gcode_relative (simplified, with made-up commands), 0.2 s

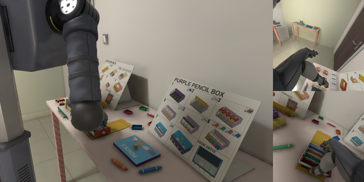R 273 -118 30, 12 23 -97, 88 -47 0, 55, tips 15 -1 125, 15 93 125, 6 44 68, -10 41 60, -22 40 55. L 439 258 398, 74 7 -67, 9 -100 0, 96, tips 15 12 123, 21 -106 124, 4 -106 125, -13 -107 122, -28 -104 102. Base. Camera -479 -678 506, 87 39 -29, 41 -91 0

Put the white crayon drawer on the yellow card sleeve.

T1 G91 G1 X-0.4 Y-0.1 Z-8.8 A0.0 B0.0 C0.0 S40.2
